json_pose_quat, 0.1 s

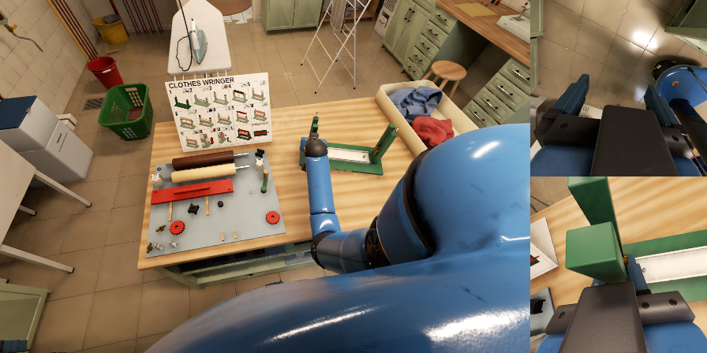R 597 -475 908, 64 -43 -64, -55 -83 0, 29. L 322 669 842, 0 0 -100, 0 -100 0, 94. Base. Head -25 57. Camera 94 -29 1619, 50 -23 -84, -42 -91 0
{"right": {"position": [0.597, -0.475, 0.908], "rotation": [0.124, 0.867, -0.260, 0.407], "gripper": 0.029}, "left": {"position": [0.322, 0.669, 0.842], "rotation": [0.000, 1.000, 0.000, 0.000], "gripper": 0.094}, "base": [0.000, 0.000, 0.000], "head": [-0.429, 0.992]}

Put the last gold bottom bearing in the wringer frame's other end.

{"right": {"position": [0.597, -0.475, 0.899], "gripper": 0.028}, "left": {"position": [0.321, 0.669, 0.842]}}
